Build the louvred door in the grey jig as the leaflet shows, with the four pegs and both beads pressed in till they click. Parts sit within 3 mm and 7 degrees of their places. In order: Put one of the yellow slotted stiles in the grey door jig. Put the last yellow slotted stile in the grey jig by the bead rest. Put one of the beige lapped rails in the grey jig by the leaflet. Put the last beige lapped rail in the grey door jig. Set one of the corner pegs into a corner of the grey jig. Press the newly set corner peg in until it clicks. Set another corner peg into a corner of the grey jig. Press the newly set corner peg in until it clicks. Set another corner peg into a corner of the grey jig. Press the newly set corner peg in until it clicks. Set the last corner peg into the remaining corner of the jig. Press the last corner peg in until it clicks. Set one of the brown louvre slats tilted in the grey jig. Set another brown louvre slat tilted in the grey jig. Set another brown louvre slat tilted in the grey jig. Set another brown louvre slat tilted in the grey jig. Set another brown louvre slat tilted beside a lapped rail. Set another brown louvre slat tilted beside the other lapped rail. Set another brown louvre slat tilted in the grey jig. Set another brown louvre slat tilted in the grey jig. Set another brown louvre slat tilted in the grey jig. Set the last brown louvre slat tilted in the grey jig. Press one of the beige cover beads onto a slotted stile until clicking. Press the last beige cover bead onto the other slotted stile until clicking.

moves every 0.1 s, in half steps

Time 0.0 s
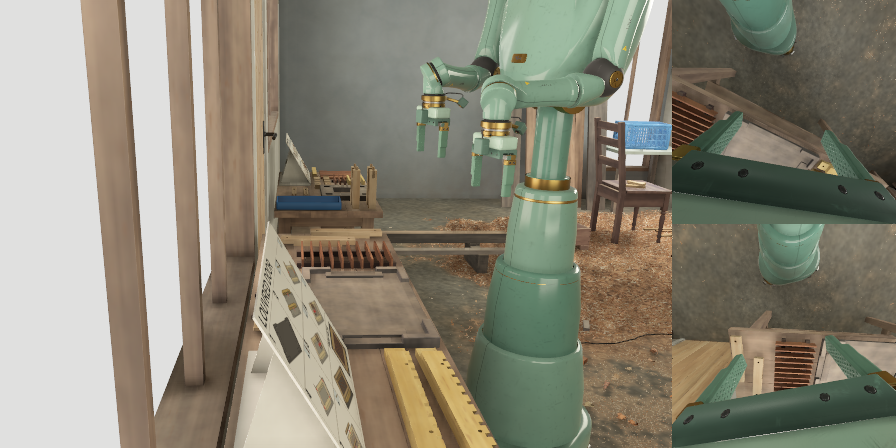C515 R567562668501600500536499407110e614506724 L592572591500600499536499407110e659506616

hold
hold
Le507500483
hold
hold
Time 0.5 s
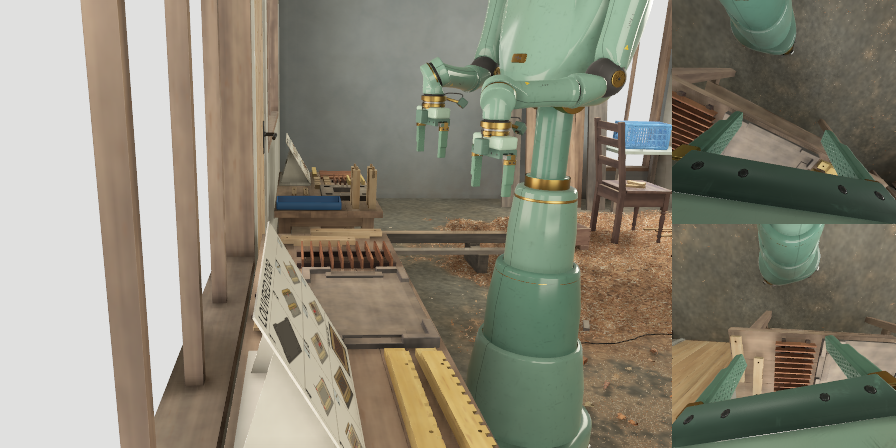C515 R567562668501600500536499407110e614506724 L592572591500600499536499407110e660506614

hold
hold
hold
B502505498
B506513495
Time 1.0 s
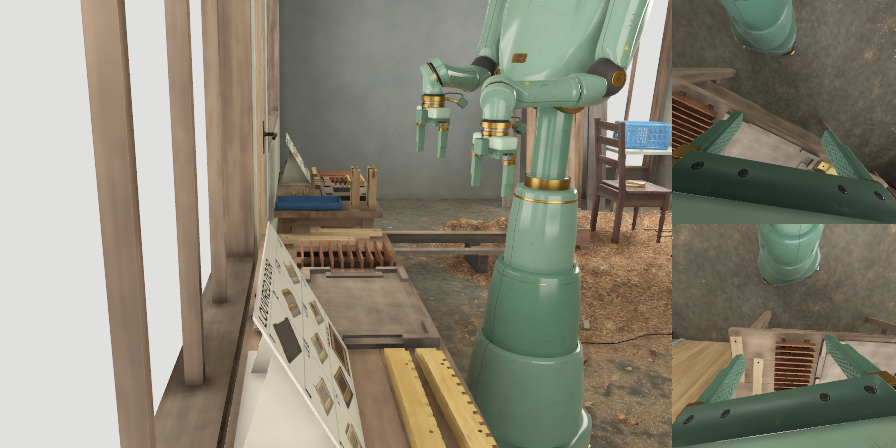C515 R567562668501600499535499407110e614506723 L591572591500600499535499406110e659506613

B510521491
B513529487
B517536484
B521543481
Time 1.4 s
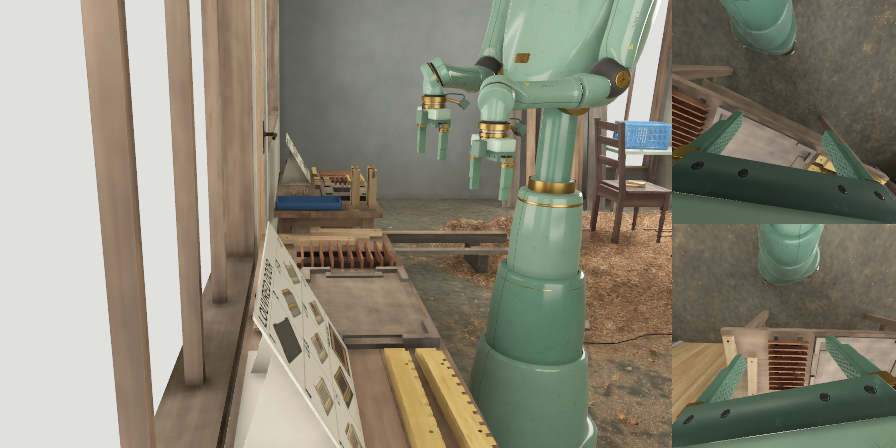C515 R566562657500600499532499405110e615506712 L588572580500600499532499405110e656506600

B523549479
B525554477
B528558475
B530562473
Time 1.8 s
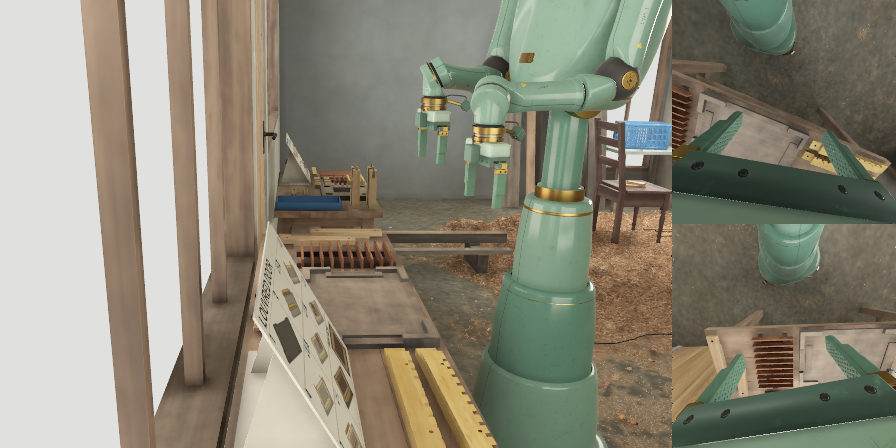C515 R563562638500600499526499403110e615506690 L579572560500600499526499403110e649506575

B530563472
B530563472
B530563473
B530561474
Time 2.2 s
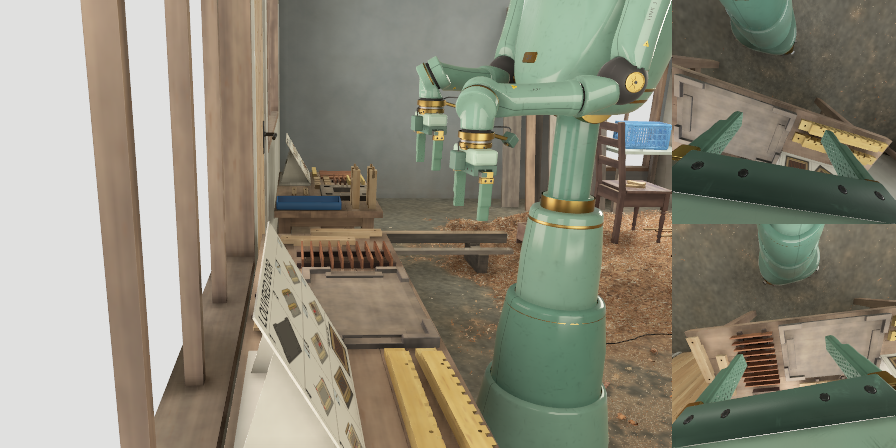C515 R557562616500600500517500402110e613506663 L567572536500600499517499402110e638506546

B528559475
B526555476
B523549479
B520543481
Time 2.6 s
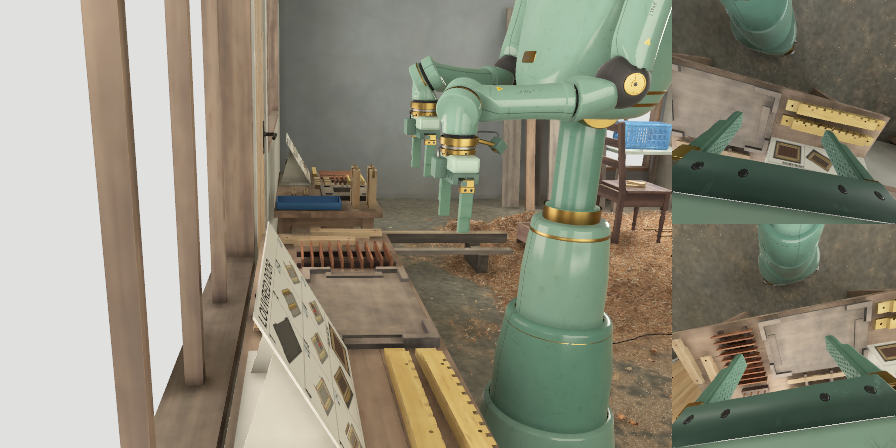C515 R550562596500600500510500401110e610506640 L554572517500600500510500401110e626506522

B517537484
B514529488
B510521491
B506513494
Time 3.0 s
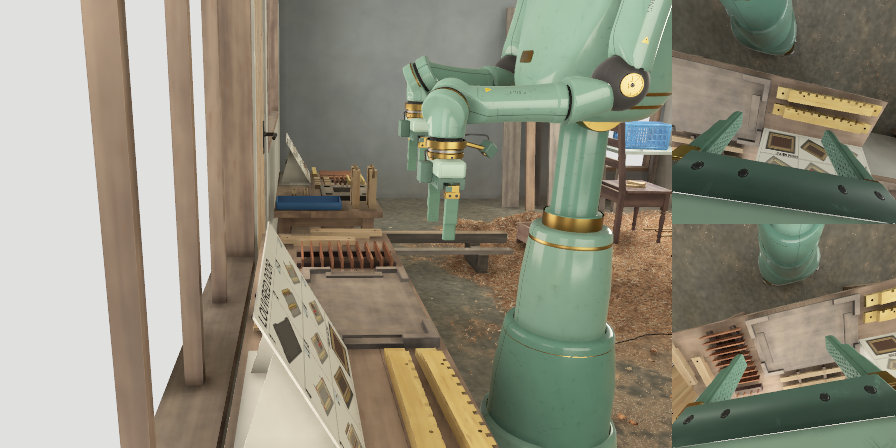C515 R546562586501600500507500400110e608506627 L547572506500600500507500400110e619506509

hold
hold
R503498505
hold
